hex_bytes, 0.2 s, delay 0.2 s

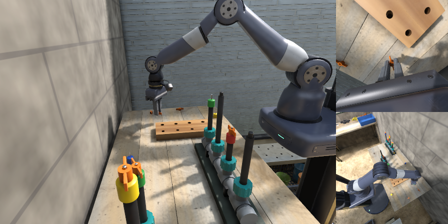R -62 345 815, 0 100 1, -48 0 -87, 13. Base. Camera 401, -1 39 92, 100 4 0

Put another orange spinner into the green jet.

A468C467B8137F79F1ED1800800800
